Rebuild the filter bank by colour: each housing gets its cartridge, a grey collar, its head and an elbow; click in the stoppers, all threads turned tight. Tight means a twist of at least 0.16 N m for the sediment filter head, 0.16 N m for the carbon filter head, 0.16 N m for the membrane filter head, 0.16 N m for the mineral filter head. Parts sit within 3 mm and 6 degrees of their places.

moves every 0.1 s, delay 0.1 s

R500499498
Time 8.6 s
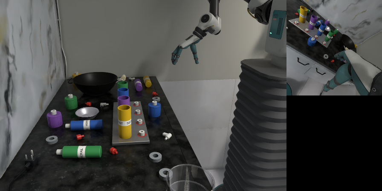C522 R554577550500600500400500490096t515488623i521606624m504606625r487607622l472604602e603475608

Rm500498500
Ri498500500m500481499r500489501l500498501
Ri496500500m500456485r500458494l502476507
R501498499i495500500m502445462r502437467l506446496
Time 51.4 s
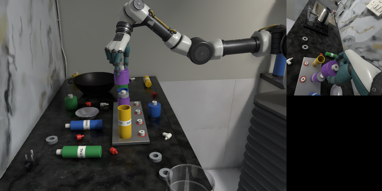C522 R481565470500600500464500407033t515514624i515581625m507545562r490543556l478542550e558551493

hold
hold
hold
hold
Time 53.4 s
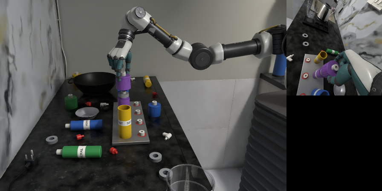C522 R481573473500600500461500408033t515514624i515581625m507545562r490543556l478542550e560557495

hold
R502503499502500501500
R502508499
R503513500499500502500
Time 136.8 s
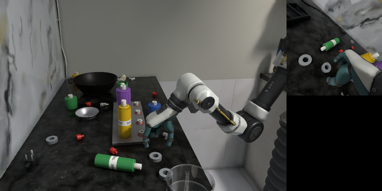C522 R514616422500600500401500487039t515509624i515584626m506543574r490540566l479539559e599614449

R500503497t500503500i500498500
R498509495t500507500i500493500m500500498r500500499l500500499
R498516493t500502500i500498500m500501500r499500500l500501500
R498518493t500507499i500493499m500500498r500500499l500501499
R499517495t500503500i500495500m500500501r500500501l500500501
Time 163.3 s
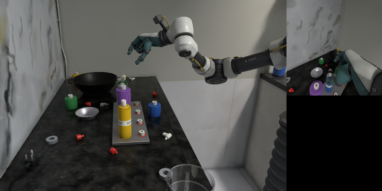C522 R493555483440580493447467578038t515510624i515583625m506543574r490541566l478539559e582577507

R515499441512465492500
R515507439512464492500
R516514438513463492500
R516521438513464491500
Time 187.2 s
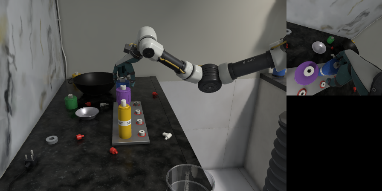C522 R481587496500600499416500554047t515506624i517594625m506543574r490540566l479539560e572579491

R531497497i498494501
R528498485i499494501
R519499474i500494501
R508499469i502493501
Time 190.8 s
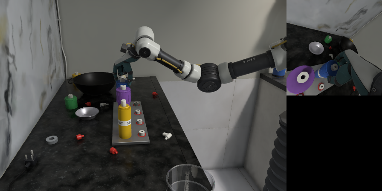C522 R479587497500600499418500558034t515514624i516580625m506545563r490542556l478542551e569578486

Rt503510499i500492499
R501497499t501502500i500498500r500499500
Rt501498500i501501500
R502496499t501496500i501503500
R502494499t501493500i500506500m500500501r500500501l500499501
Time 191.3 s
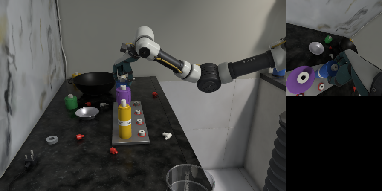C522 R478586497500600499418500558036t514512624i516582625m506545563r490543556l478542551e569578486

R502489500t500493500i499508500m500499506r500500503l500500503
R502483500i499505500m500498507r500499504l500499504
R501473500499501501500t500498500m500499507r500498507l501498506
R498468500498505503500i500499500m500500506l501498504
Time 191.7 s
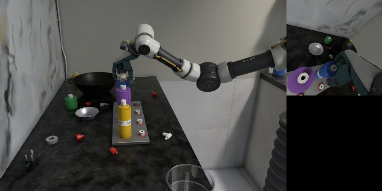C522 R478583497500600499419500558046t515505624i515589625m506543568r490542559l478542554e568576485

R493477501496514506500r500501503
R488490501494521509500t500505500i500495500m500501503r500500503l501499502
R487498500493523510500
R489498501494520509500
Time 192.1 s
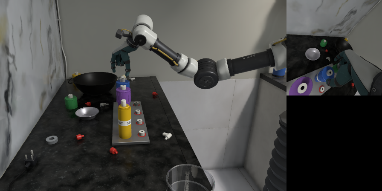C522 R475575497492600494429499571045t515505624i515588625m506543574r490541564l479539558e564572480

R493498500495515507500t500504500i500496500m500500499
R496497500497510505500t499500500i500499500m500499500
R499498499499505503500t500501500
hold
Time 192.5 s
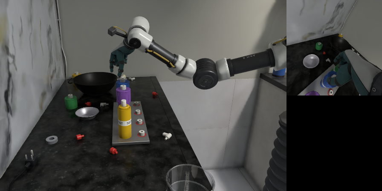C522 R471575497481598490447498585038t515510624i515583625m506544574r490540566l479539559e563570476

hold
Rm500501500
R502498500t500499500
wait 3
B501500501
B507499505
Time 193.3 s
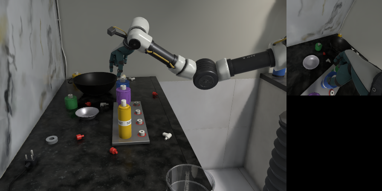C522 R470575497480597490448498585039t515510624i515583625m506544574r490540566l479539559e563571476

B516497511
B525496517
B534495523
B540494528
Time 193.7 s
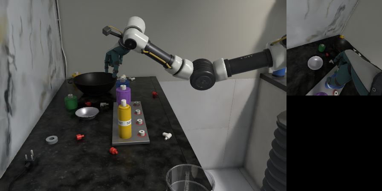C522 R464574490480597490445498584039t515510624i515583625m506544574r490540566l479539559e556570470

B543493530
B543494530
B541494528
B537495526
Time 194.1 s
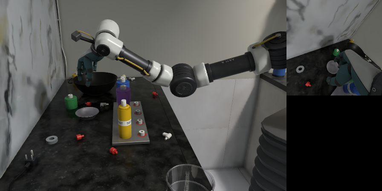C522 R441576465481598488439498579039t515510624i515583625m506544574r490540566l479539559e536571454

B530495521
B521497515
B511498508
hold
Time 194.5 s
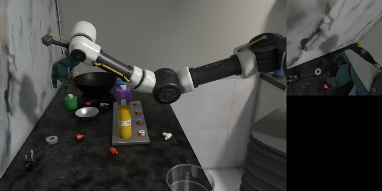C522 R426575445482598487434498575039t515510624i515583625m506544574r490540566l479539559e522571441

hold
hold
hold
hold
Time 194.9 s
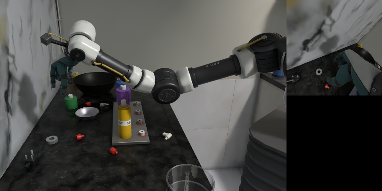C522 R427574445482597487433497575039t515510624i515583625m506544574r490540566l479539559e521571440

hold
hold
hold
hold
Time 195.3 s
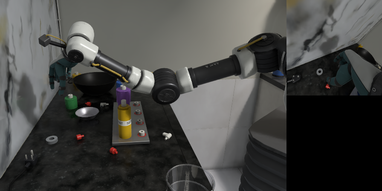C522 R426575444482597487433498574039t515510624i515583625m506544574r490540566l479539559e521571440

hold
R502500500
R501507500499502501500
R500518500498505503500
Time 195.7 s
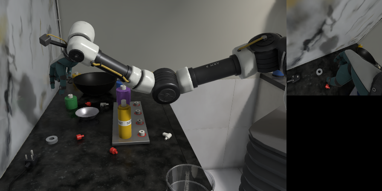C522 R426575444482597487433498575039t515510624i515583625m506544574r490540566l479539559e521571440

R499533501496509505500
R498545501495512507500
R497556502494515508500
R496562501493516509500
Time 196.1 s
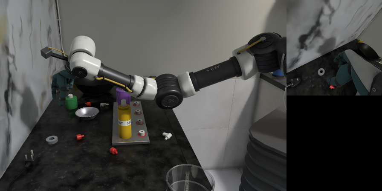C522 R425587445475596485442498582039t515510624i515583625m506544574r490540566l479539559e524578443

R497560501494515509500
R498550501495512507500
R500537501497508504500
R501523500
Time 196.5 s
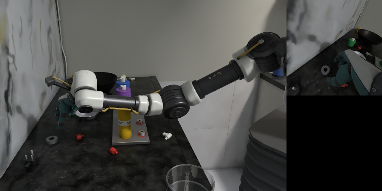C522 R422611445461591483460500591039t515510624i515583625m506544574r490540566l479539559e530587443

R502512499
hold
hold
hold
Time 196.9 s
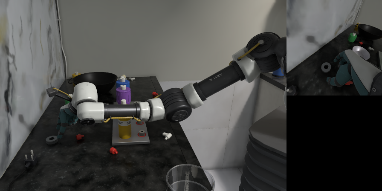C522 R422618445460590483462500593039t515510624i515583625m506544574r490540566l479539559e531589442

hold
hold
R501497501
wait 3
R497501500t500503500i500497500
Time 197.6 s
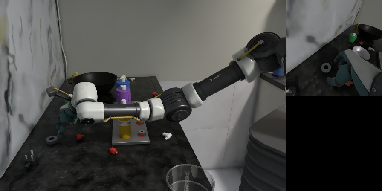C522 R422618445460590483462500593039t515510624i515583625m506544574r490540566l479539559e531589442

R492505500t500507500i500493500m500500498r500500498l500501499
R487511499500500501500t500503500i500498500m500499500r500499500l500501500
R486514498t500508499i500493499m500500498r500500499l500500499
R489513498t500503500i500495500m500500501r500500501l500500501
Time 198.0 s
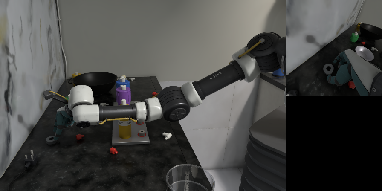C522 R418622445459590483462500593032t515514624i515579625m506543574r490540565l479539559e529586438

R493509498t500503500i500495500
R498505498t500503500i500496500
Rt500504500i500495500
Rt500504500
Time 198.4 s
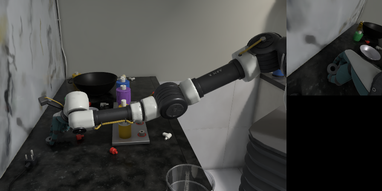C522 R414626444459590483462500593024t515518624i515573625m506544574r490540566l478539560e525580432

Rt500502500i500498500
Rt500508499i501493499m500500498r500500498l501500498
Rt500513498i501488497m500500497r500500497
Rt500514497i501487497m500500497r500500497l501500497
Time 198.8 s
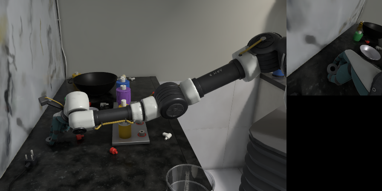C522 R414626444459590483462500593023t516519624i515571625m507544573r490540565l479539559e525580432

R503493501t500516497i501486497m500500497r500500497
R503484500501499500500m500500497r500500497l501500498
R505473495500497500500t501513498i502489498m500500497r500500497l500500498
R510465484500493500500t500508499i501493499m500500497r500500497l500500498
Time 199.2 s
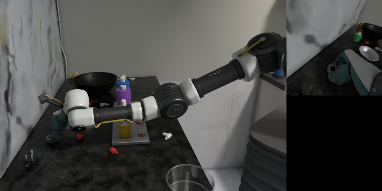C522 R415623444459590483462500592021t515520624i515570625m507544569r490540561l479539556e526581433

R516464472499487501500t500506499i501494499m500500497l500500498
R522472459499481501500t500507499i501493499m500500497r500501498l500501498
R526479451499476500500t500509498i501491498
R529481444499473500500t500511498i501490498m500501498r500501498l500501498
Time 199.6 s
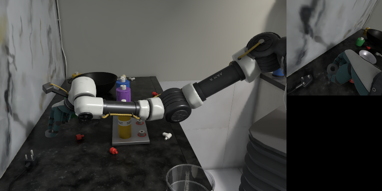C522 R421611432463589475445500583022t515520624i515571626m507544565r490540558l479540553e530588439

R530481441498472501500t500512498i501488497m500501498r500501498
R530481438498471501500t501513498i502487497l500501499
R529481438498471500500t501515497i502486496r499501499l500501499
R529481438498471500500i502486497r499502499
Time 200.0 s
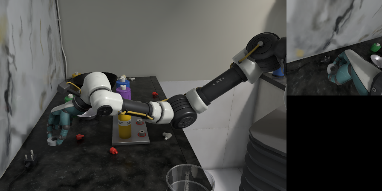C522 R433604408474589462418500557022t515520624i515570625m507545563r490541557l478541551e535595441

R529481439498471500500
R530481440498471500500
R530480439498471501500
R529480439498472501500
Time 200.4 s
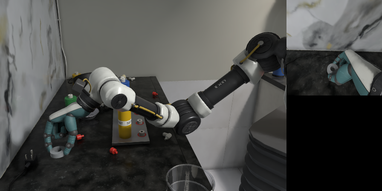C522 R446597384491588453402501521022t515521624i515570625m507545563r490543556l478542551e537597434

R528481440498473501500
R525482446498475500500
R522486455499479500500t501513498i502487497
R516488466499484500500t501515497i502486496
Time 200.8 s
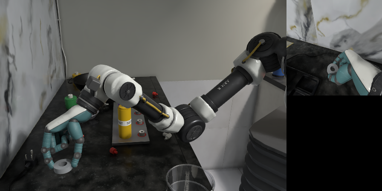C522 R457591361508587451401500485022t515521624i515570625m507545563r490543556l478542551e537595421

R512492477499489500500t500510498i501490498
R506494489t500506499i500494499
Rm500500501r500500501l501500501
Rt500507499
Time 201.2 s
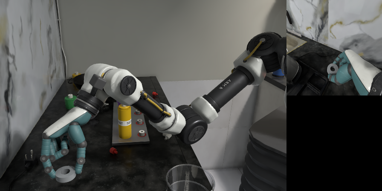C522 R461588353514586452404500472022t515520624i515571625m507545563r490543556l478542551e537593414

Rr500499502l501499501
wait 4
R502499500
hold
R502499500
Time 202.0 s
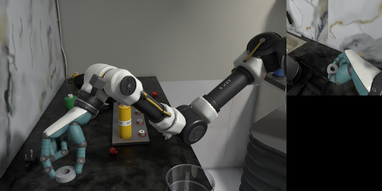C522 R461589354514586452404500472022t515520624i515571625m507545564r490542558l479541552e537593414

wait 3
B499499500
B497497501
B495494502
B492490502
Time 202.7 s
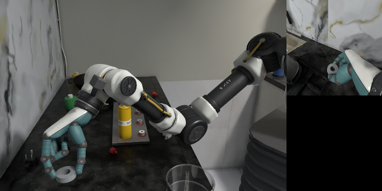C522 R461589354514586452404500472022t515520624i515571625m507545564r490542558l479541552e537593415

B489486503
B486483504
B484480505
B482477505
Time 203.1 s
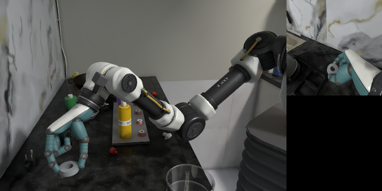C522 R461589359515586452404500471022t515520624i515571625m507545564r490542558l479541552e537593421

B480475506
B477472507
B475470508
B474468508
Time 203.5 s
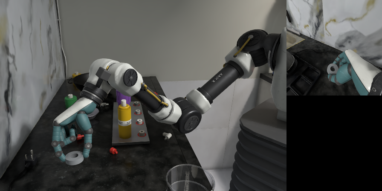C522 R462589370516586452405500470022t515520624i515571625m507545564r490542558l479541552e536593433

B472465508
B471464508
B469462509
B468460510
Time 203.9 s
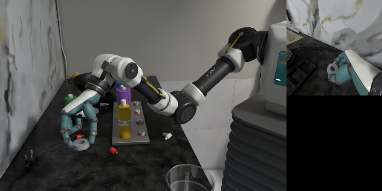C522 R462589384517586452405500468022t515520624i515571625m507545564r490542558l479541552e535593449

B467460510
B466459509
B467459509
B467458510
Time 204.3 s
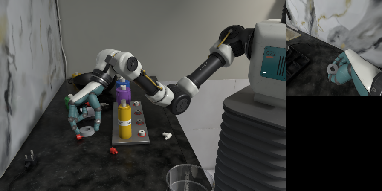C522 R462589401518586453406500465022t515520624i515571625m507545564r490542558l479541552e533593468

B467459510
B467459510
B468460510
B468460510
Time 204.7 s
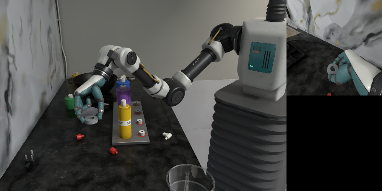C522 R461589419519586453407500462022t515520624i515571625m507545564r490542558l479541552e530593487

B469462509
B470464508
B472466508
B474468508
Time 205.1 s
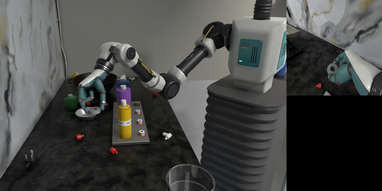C522 R459589435521586454408500460022t515520624i515571625m507545564r490542558l479541552e527593505

B476469507
B477472507
B480475506
B481477506
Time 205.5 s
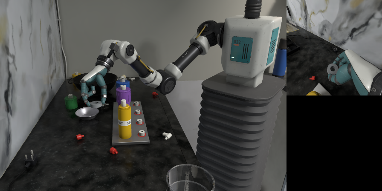C522 R458589448522586454409500458022t515520624i515571625m507545564r490542558l479541552e524593519

B484480504
B486484504
B489487503
B492490503
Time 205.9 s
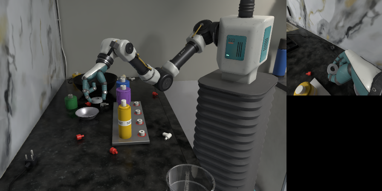C522 R457589456522586455410500456022t515520624i515571625m507545564r490542558l479541552e522593529

B495493502
hold
hold
Rt499507499m500500501
